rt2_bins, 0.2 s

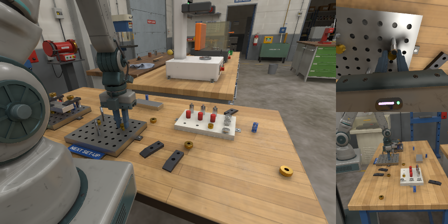R 412 1 49, 0 0 -100, -8 -100 0, 18. Base. Camera -71 -238 342, 89 13 -44, 13 -99 -3

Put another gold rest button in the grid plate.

0 128 128 123 128 128 128 254 128 128 128
